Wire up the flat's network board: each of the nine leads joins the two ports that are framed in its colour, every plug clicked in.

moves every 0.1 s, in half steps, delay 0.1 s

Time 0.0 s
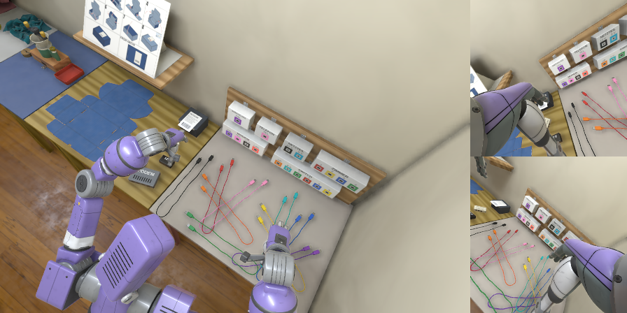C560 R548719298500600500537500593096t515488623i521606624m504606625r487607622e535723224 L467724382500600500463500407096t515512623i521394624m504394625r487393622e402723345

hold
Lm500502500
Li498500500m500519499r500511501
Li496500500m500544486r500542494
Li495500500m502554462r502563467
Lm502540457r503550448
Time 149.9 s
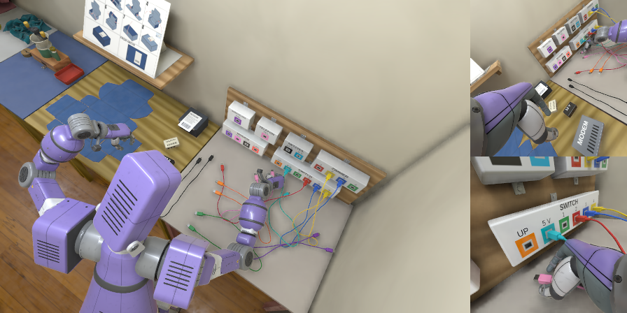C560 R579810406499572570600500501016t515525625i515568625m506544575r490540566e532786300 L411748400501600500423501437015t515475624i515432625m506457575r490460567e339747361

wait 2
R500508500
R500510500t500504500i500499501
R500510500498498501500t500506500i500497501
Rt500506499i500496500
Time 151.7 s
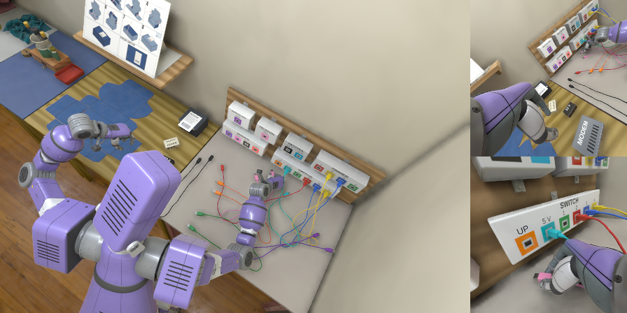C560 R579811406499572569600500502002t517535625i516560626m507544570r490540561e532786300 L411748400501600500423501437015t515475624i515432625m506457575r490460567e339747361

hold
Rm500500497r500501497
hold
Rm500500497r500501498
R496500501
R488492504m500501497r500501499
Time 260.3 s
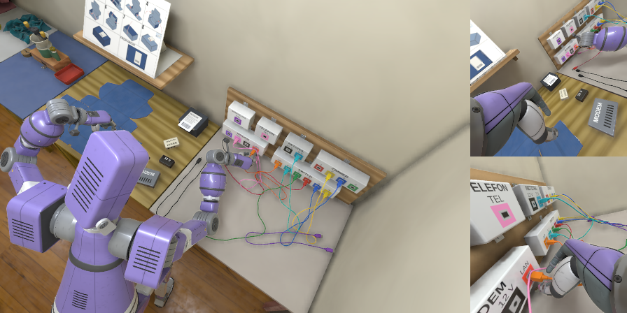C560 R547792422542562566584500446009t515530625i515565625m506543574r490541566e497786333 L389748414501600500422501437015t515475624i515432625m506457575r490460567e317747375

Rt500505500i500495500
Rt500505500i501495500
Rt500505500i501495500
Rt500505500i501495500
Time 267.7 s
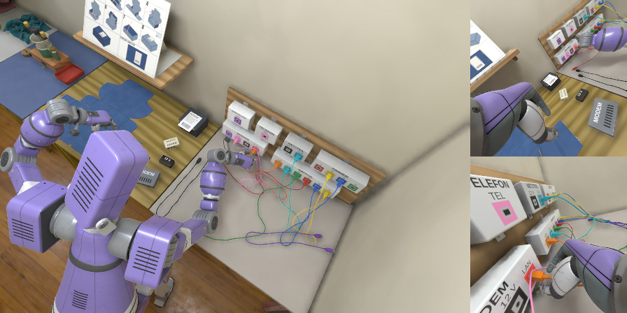C560 R549792423543562566584500446012t515528624i515567625m507544575r490540566e496785334 L389748414501600500422501437015t515475624i515432625m506457575r490460567e317747375

hold
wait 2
R497500500
R494498499t500502500i500498500
Rt500504500i500496500
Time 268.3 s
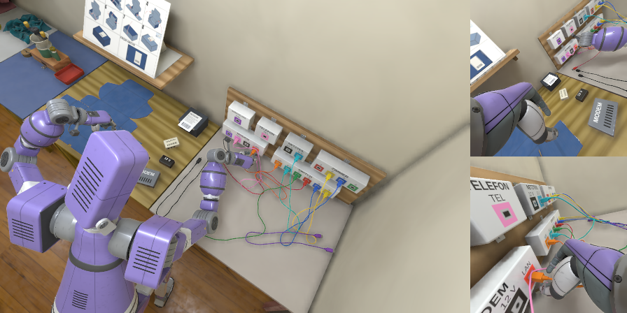C560 R548792423543562566584500446012t515528624i515566625m507544575r490540566e496786334 L389748414501600500422500437015t515475624i515432625m506457575r490460567e317747375

Rt500504500
Rt500504500i500496500
Rt500504500i501496500
Rt500504500i501496500
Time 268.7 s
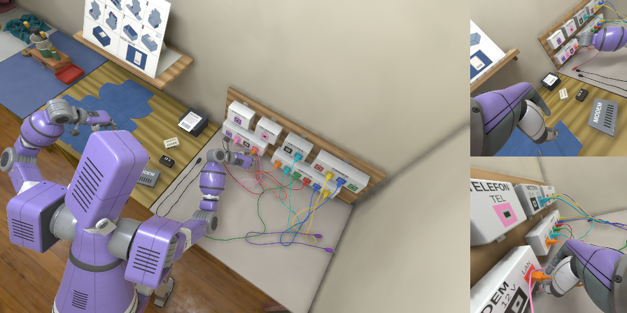C560 R548791423543562566584500446005t515533624i515561625m507544575r490540566e496786334 L389748414501600500422501437015t515475624i515432625m506457575r490460567e317747375

Rt500504500i501496500
Rt500504500i500496500
Rt500504500i500496500
Rt500501500i500499500m500500499
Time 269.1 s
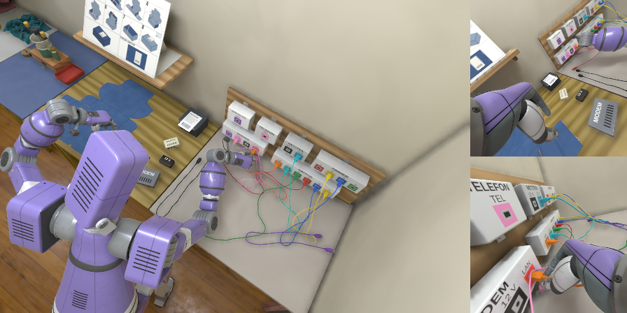C560 R548791423543562566584500446000t515537625i516557626m507544575r490540566e496786334 L389748414501600500422501437015t515475624i515432625m506457575r490460567e317747375

Rt501511496i502490496m500500498r500500499
Rt502521491i504480491m500500497r500500497
Rt503528487i505473486m500500497
Rm500500497r500500497
R501500502502498499500m500500497r500500497
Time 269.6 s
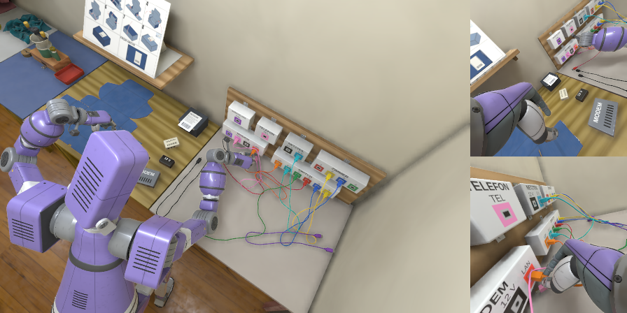C560 R548792422543562566584500446000t515539624i518555625m507544571r490540563e496786334 L389748414501600500422501437015t515475624i515432625m506457575r490460567e317747375

Ri504474487m500500497
Rm500500497r500500497
R501498502
R504498502m500500497r500501497
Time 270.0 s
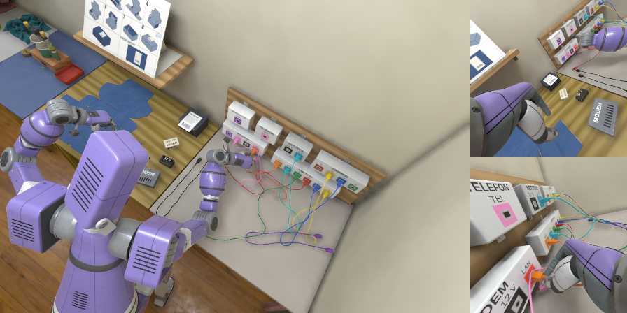C560 R548792423543561567584500446000t515539624i517555625m507544568r490540560e496786334 L389748414501600500422501437015t515475624i515432625m506457575r490460567e317747375

R504498505
R506498508m500500497r500501498
R505498514
R506498515
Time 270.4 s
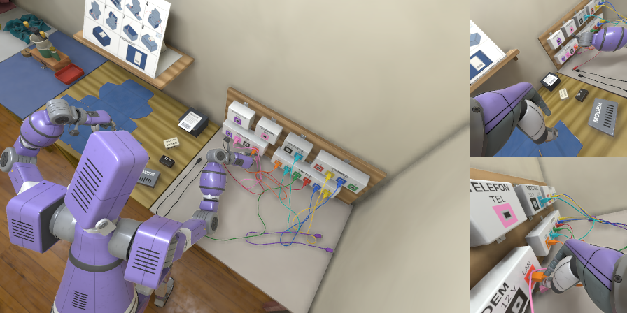C560 R548791423543562566584500446000t513539624i516555625m507544565r490541557e496785334 L389748414501600500422501437015t515475624i515432625m506457575r490460567e317747375

R507500520m500501498r500501499
R508500521
R507500522
hold
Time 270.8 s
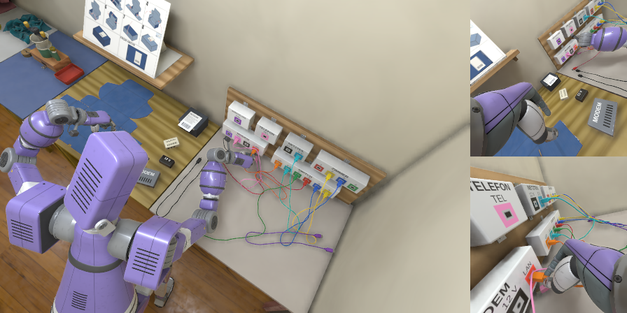C560 R549791423543562566584500445000t512539624i516555625m507545563r490542556e496785335 L389748414501600500422501437015t515475624i515432625m506457575r490460567e317747375

R507500520502498499500
hold
hold
R510498523
R511496524
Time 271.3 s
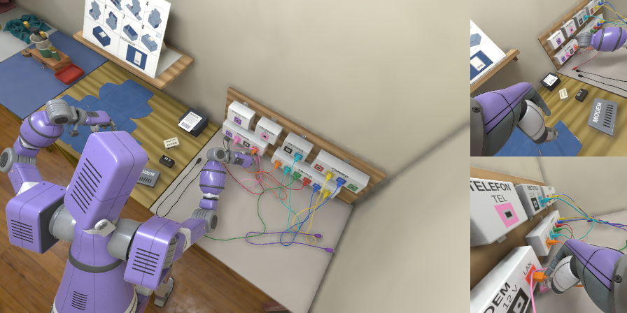C560 R548791423543562565583500445000t512539624i516555625m507545562r490543556e496785336 L389748414501600500422501437015t515475624i515432625m506457575r490460567e317747375

hold
hold
hold
hold
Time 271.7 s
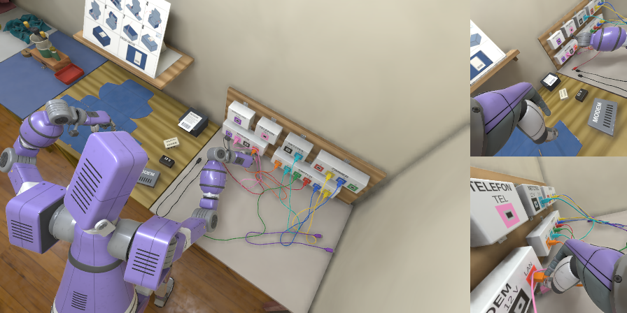C560 R549791423543563565583500445000t512539624i516555625m507545562r490543556e496784336 L389748414501600500422501437015t515475624i515432625m506457575r490460567e317747375

hold
hold
R508506524
hold
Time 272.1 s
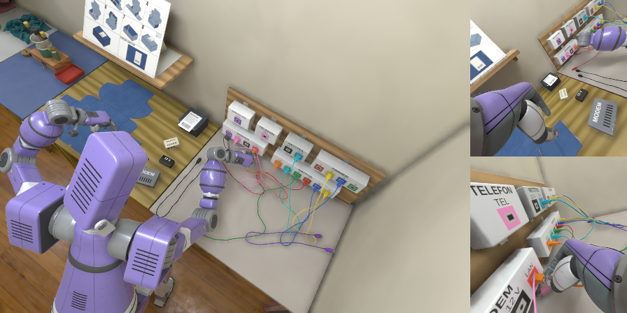C560 R549790424544562565583500445000t515543623i516555625m507545562r490543556e496784336 L389748414501600500422501437015t515475624i515432625m506457575r490460567e317747375

R508508521
R506508511
R501508502t503522490r500501500
R501508502t502515493i504481491m500500502r500500502
Rt500501499i501495497m500498506r500498506
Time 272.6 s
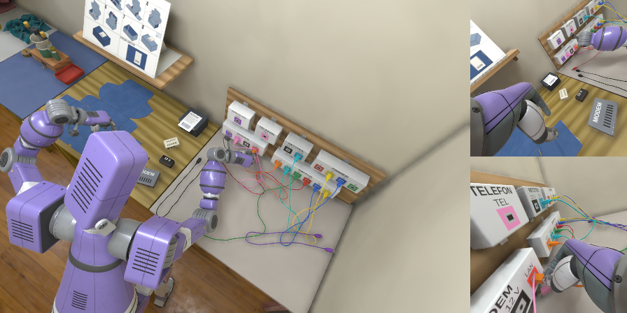C560 R549790423543561566584500445000t516543623i516555625m507545562r490543556e496785335 L389748414501600500423501437015t515475624i515432625m506457575r490460567e317747375

Rt499490501i499505500m500497508r500499507
Rt499489502i499507501m499499508r500499506
Rt499488502i499507501r500499505
R501502502t500494501i499508501m500501503
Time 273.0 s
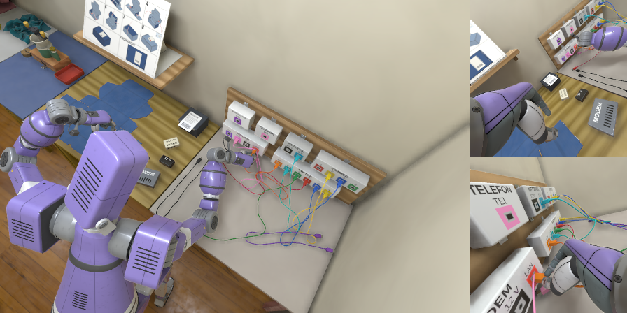C560 R549790423543561566584500446000t515536623i516557624m507543571r490541563e496785335 L389748414501600500423501437015t515475624i515432625m506457575r490460567e317747375

R500490500t500499500i499507501m500500502
R497472500498500501500
R491456504495500504500i500499500e507480520
R485452514490500507500t500501500i500498500e506470535
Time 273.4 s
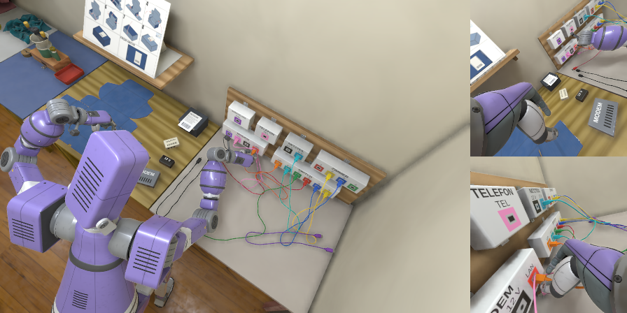C560 R548787424542562566584500446008t515531624i515564625m506543574r490540566e496783337 L389748414501600500422500437015t515475624i515432625m506457575r490460567e317747375

R482460529483500510500i500498500
R478474541478500514500
R479494548475500516500i500499500
R480516547475500516500
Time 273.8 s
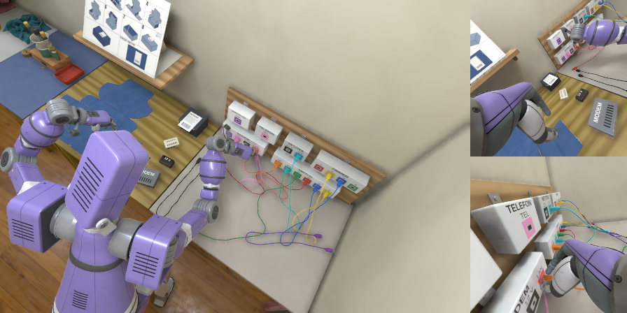C560 R544780430537573557584500446006t515532624i515562625m506543574r490540566e494773349 L389748414501600500422500437015t515475624i515432625m506457575r490460567e317747375

R482536533481500512500
R487546520490500507500
R492546509
R495538504
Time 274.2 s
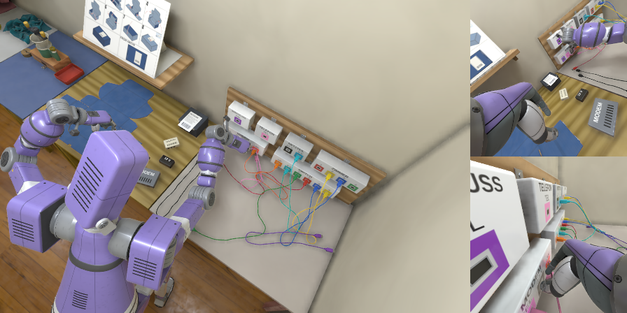C560 R541788436531582548584500446006t515532624i515562625m506543574r490540566e491769354 L389748414501600500422500437015t515475624i515432625m506457575r490460567e317747375

R497530500500498500500
R497520500
R495510494
R490504487
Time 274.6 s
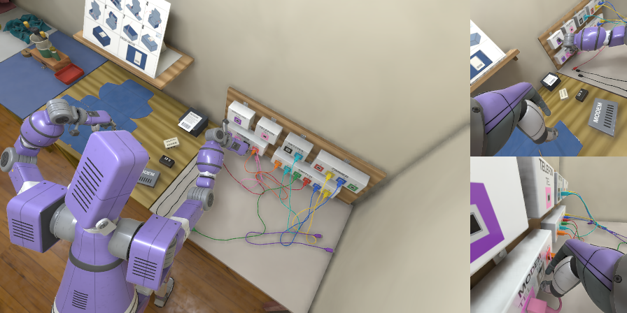C560 R540793436531582549584500446006t515532624i516563626m506543574r490540566e490771353 L389748414501600500422501437015t515475624i515432625m506457575r490460567e317747375

R487500480i500498500
R484500472500498500500
R479498466498496501500i499497499
R477498460498496501500i499496499
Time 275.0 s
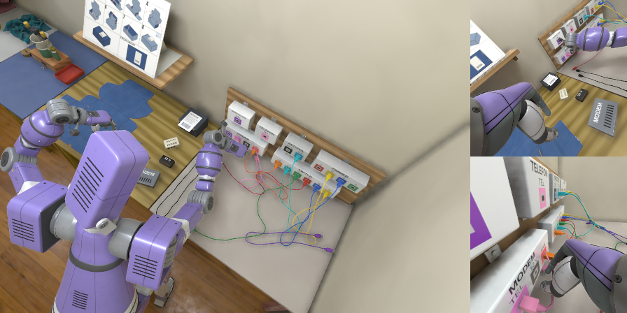C560 R538792432531581549585499448007t515532624i517564626m506543574r490540566e490776349 L389748415501600500422500437015t515475624i515432625m506457575r490460567e317747375

R474500455
R470500450498498501500t497499500i498497499e506534461
R465502444497498502500t494498500i497495498
R460504437497498502500t491497501
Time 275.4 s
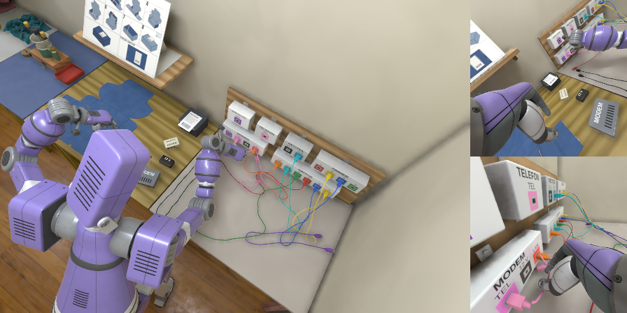C560 R536791427529581551587499451004t522535624i519565627m506543574r490540566e492781343 L390749416501600499423500437015t515475624i515432625m506457575r490460567e317747375

R495492494502500499500t488496501i495491497 B500500500
Rt478498500i498497499
Rt473502498i500501500
Rt481502497i500503501
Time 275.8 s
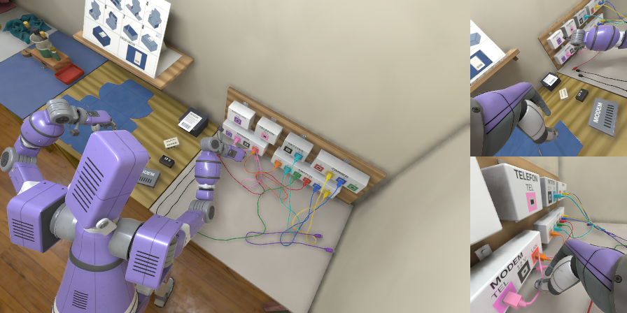C560 R535791427530580552588499452006t522530625i516559625m506543574r490540566e492780344 L389748415501600500423501437015t515475624i515432625m506457575r490460567e317747375

Rt481503497
R493496490t481503497
R495496494498500501500t481498497i499505500
R500492500t481497497
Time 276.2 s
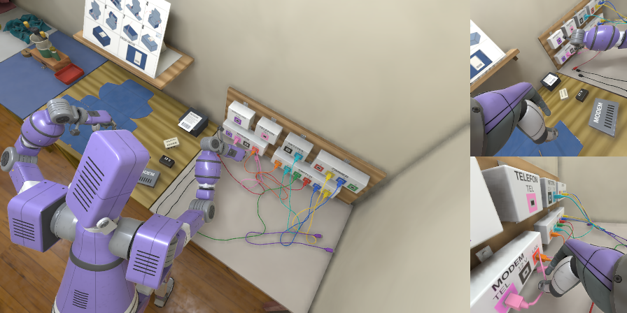C560 R536791427530580552587499451006t519531625i516561625m506543574r490540566e492780344 L390748415501600500423500437015t515475624i515432625m506457575r490460567e317747375

R502480503498496501500t481497497
R503464500498492501500t483498497
R502456493497484502500
R502454486497472502500t488499498
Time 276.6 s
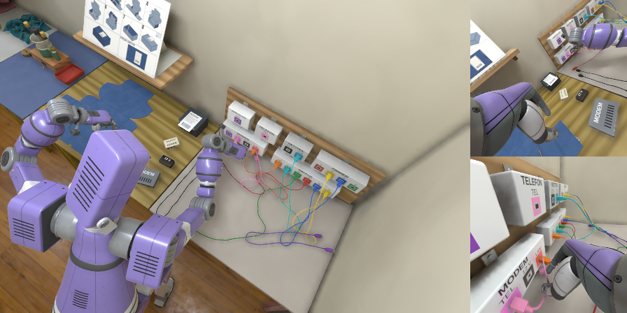C560 R537787429528581552589499454012t511527624i515565625m506543574r490540566e493778346 L390749415501600500423500437015t515475624i515432625m506457575r490460567e317747375

R506456478495464504500t489500498
R513454468495462504500t490501498
R522452459495464504500t489504497e550500457
R533450448497464502500t488507497
